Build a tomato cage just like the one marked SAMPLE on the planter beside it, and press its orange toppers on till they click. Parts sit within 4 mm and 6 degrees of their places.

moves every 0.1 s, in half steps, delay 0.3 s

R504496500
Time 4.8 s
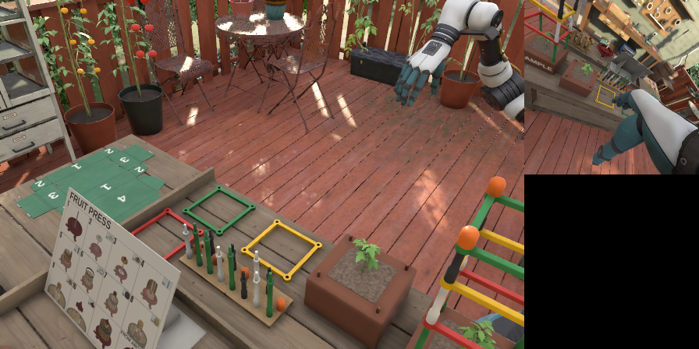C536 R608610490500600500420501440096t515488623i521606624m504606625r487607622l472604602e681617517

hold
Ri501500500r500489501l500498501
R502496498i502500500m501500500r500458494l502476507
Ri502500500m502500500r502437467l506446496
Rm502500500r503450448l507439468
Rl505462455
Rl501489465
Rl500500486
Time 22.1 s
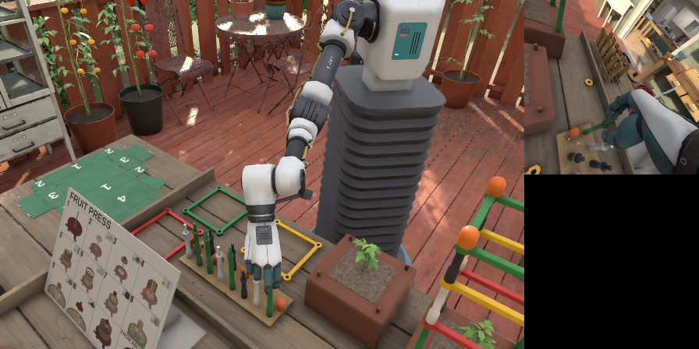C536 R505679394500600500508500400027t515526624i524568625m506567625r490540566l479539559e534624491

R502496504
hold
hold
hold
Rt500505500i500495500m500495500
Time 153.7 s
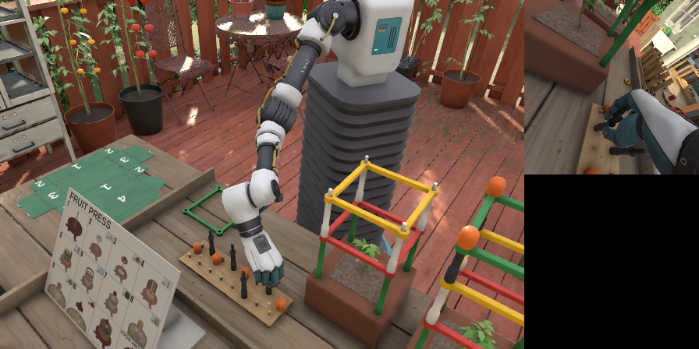C536 R505698410500600500557500418008t515532625i524557626m506555626r490541566l478539560e512632504

R502404506t501511496i499496498m500496497r500500497l501501497
R502394504t501513496i499495498m499495497
R502392504r500500497l501500497
R502392502i498493498m499494498r500500497l501500498
R502394502l501500498
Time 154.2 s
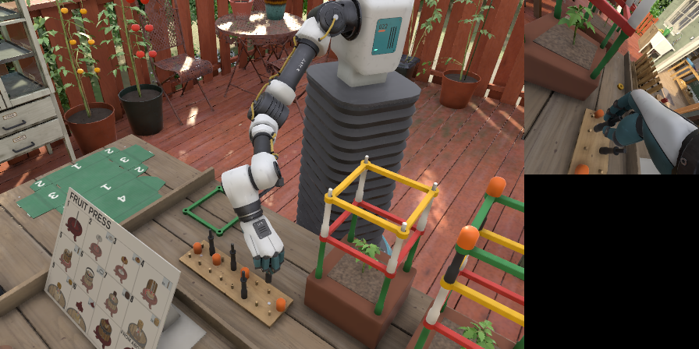C536 R505678410499600499557500418005t515535624i524556626m506553625r490541563l479540557e504629508

R502394502i498492497m500495498r500500497l500500498
R502392502
R502392502r500501497l500500498
R500394504
R500394504m500496498r500501498l500501498
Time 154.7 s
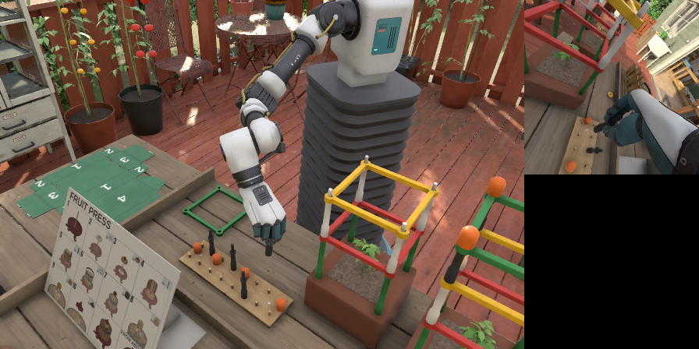C536 R505653410500600500557500418004t515534624i524556626m506552625r490540559l479540554e497621508

R502394502
R502394502
R502394502r500501499l500501499
R502394502
R502394502
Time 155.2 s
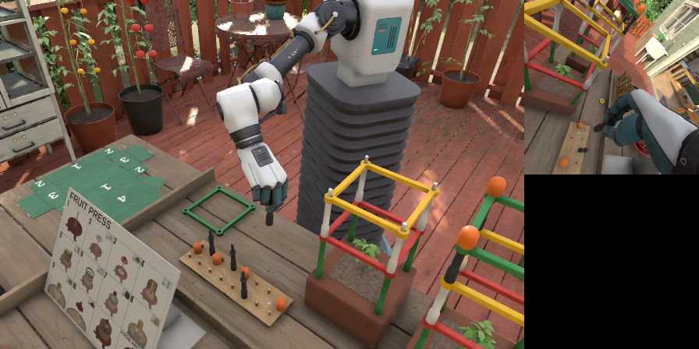C536 R505628410500600500557500418004t515534624i524556625m506552625r490541557l478541552e495612503

R506394502
R514396499
R537406489500502500500
R566422477500504500500
R594450466498508500500
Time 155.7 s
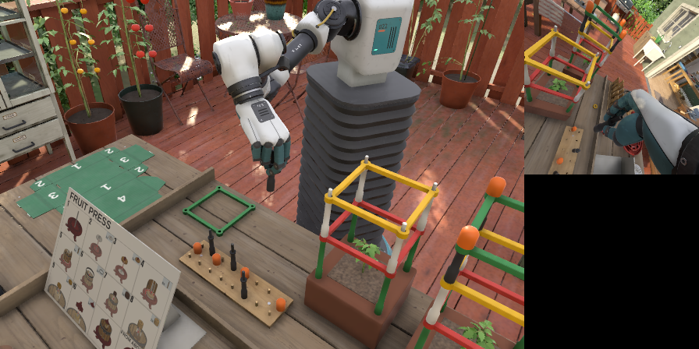C536 R506604410500600500557500418004t515534624i524556625m506552625r490542556l478541551e501604493

R609476459498510500500
R619492458498510500500
R621494462500510500500
R622494474498510500500
R623494486498512500500
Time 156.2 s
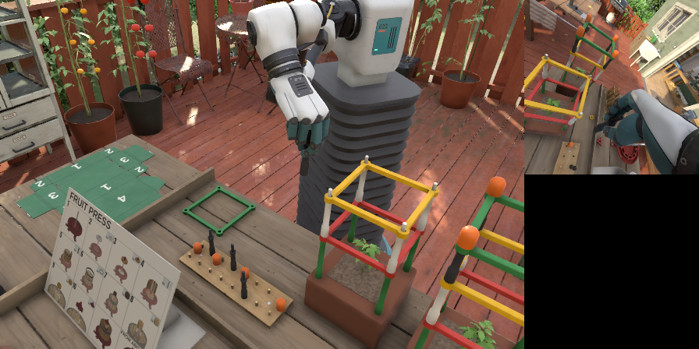C536 R526596402500600499552499414004t515534624i524556625m506552625r490542556l478541551e524601479

R626494500498512500500
R627494512498512500500
R624494526498510500500
R623494538498510500500
R620494547500510500500
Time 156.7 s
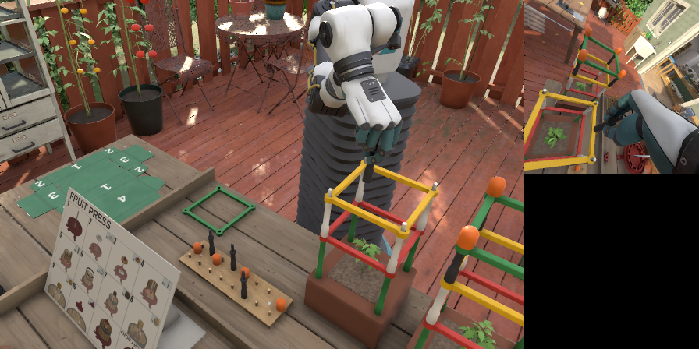C536 R556595398500600498543498410004t515534624i524556625m506552625r490542556l478541551e548603475

R616496549500510498500
R602510544500508498500
R583526535498506500500
R550538522
R523540510500502500500
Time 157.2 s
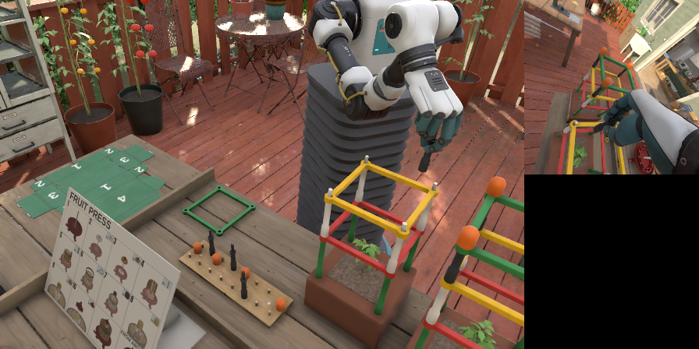C536 R586596408501600497535497406004t515534624i524556625m506552625r490542556l478541551e572609480

R504526504
R500510504
hold
R502498504
hold
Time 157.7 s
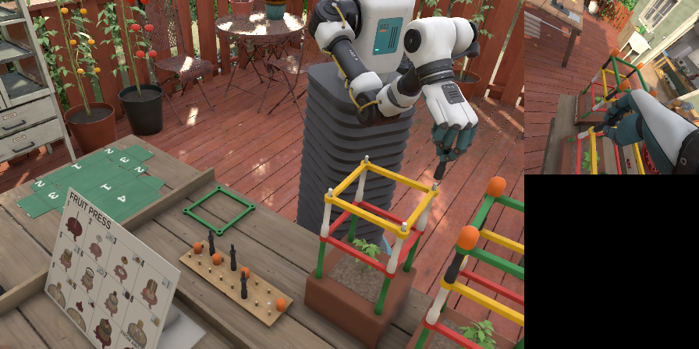C536 R590603410501600497534496406004t515534624i524556625m506552625r490542556l478541551e578615485

hold
Rm500497499r499501499
hold
hold
R498500498500500498500
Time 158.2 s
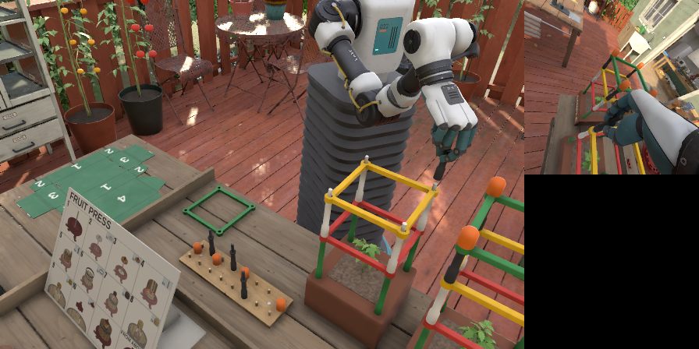C536 R590604410501600497534497406004t515535624i524556626m506552626r490543556l478541551e578615485

R494504494500500496500
R494506494
R498506498
R502506502
R502510504
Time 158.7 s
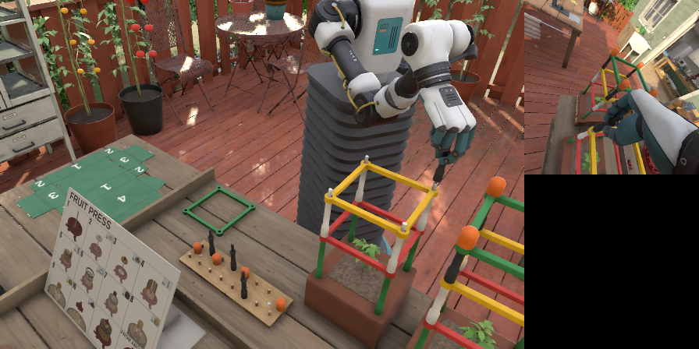C536 R589605409503600497534496406004t515535624i524556626m506552626r490543556l478541551e576616485

R502512504
R502516504
R502514504
R502512504
R502506504
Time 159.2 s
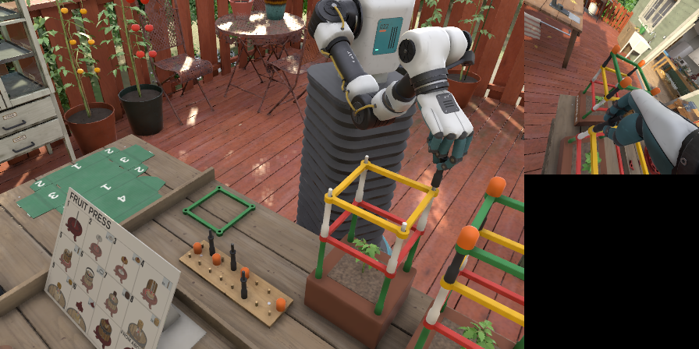C536 R589609409503600497534496406004t515535624i524556626m506552626r489543556l478541551e575618486

hold
R500498502
R500498502
hold
hold
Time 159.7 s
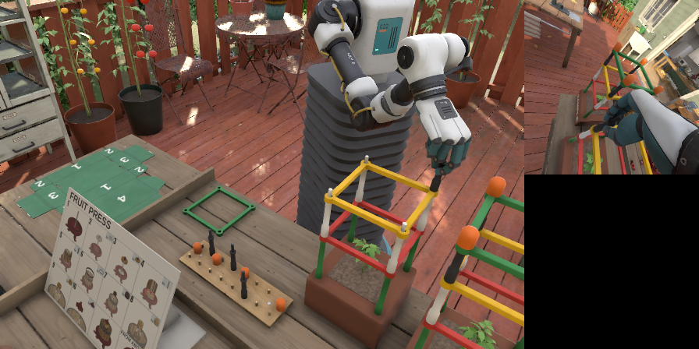C536 R589610409503600497534496406004t515535624i524556625m506552626r489543556l478541551e575619487

hold
Rt501508498i499494498m500497499
R502498504t500503499i500498499m500499499
Rt500499500i500501500m500501500
Rt500497500i500503500m500504500
Rt500495500i500505500m500505500
Rt500489500i501512500m500517500r500498504l500500503
Rt500493500i499510500m500513500r500499504l500499503
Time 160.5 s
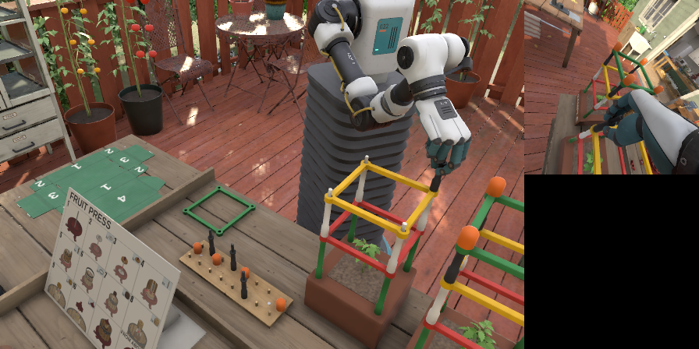C536 R589610409503600497534496406008t515533624i524557626m506554626r490543556l478541551e575619487

Rt500497500i499506500m500508500r500498507l501498506
Rt500501500
Rr500500504l500500503
R502492502r500500502l500500502
R502476502r500500502
